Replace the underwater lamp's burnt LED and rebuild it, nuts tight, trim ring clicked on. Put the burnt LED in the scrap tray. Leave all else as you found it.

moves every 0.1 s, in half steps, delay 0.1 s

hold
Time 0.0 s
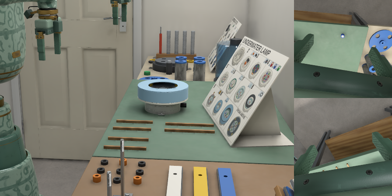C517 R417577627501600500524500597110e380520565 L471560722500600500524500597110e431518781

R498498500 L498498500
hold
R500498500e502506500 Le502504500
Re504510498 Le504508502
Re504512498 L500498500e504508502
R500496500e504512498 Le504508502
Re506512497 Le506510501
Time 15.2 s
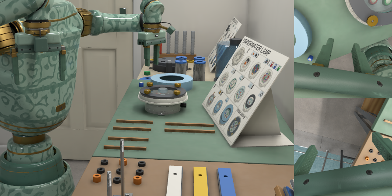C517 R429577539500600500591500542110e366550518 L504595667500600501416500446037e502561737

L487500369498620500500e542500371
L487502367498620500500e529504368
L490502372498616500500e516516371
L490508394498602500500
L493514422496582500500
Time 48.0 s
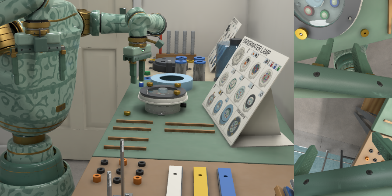C517 R429577539500600500591500542110e366550518 L494603640500600500427500431038e509562712

L535502562500612498500
L533506561502612498500
L525516547502604500500e485534542
L518524532502592500500
L510530517502566500500
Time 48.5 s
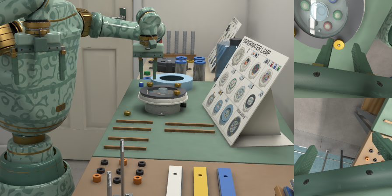C517 R429577539500600500591500542110e365550518 L502605654500600500403500522038e505573724

L503536508500530500500
L500528502500508500500
L498514500
hold
hold
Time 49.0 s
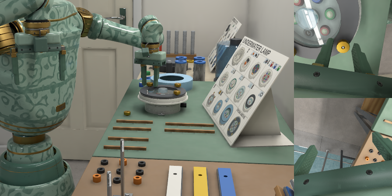C517 R429577539500600500591500542110e365550518 L503611656500600500410500543038e503579725

hold
hold
L500498500500500500474
hold
hold
hold
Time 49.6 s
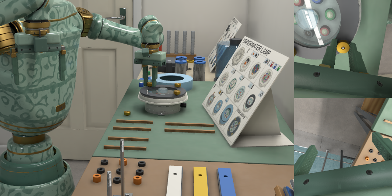C517 R429577539500600500591500542110e365550518 L503611656500600500410500543023e503579725

L500500500500492500500
L500500500500450500500
L500498500500404500500
L500498500500382500500e505468509
L500498502500376500500
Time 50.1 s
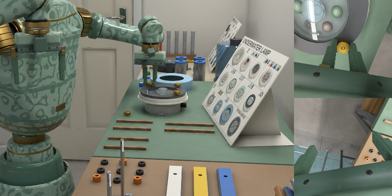C517 R429577539500600500591500542110e365550518 L503611656500600500400500498023e504574726

L500498502500378500500
L500498500500378500500
L500498500500376500500
L500498500500378500500
L500498500500376500500
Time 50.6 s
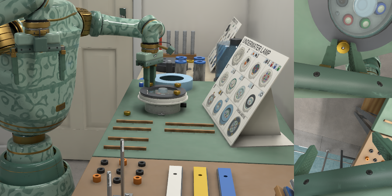C517 R429577539500600500591500542110e365550518 L503611656500600500459500409023e505564728

L500498502500378502500e502474502
L500498502500378502500
L500498502500378500500
L500498502500376500500
L500498502500378500500
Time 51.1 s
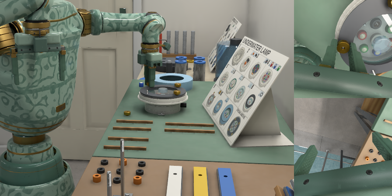C517 R429577539500600500591500542110e366550518 L503611655500600500564500423023e506557729

L500498502500378500500
L500498502500378500500
L498498502500378502500
L498498502500376502500
L498498502500378502500
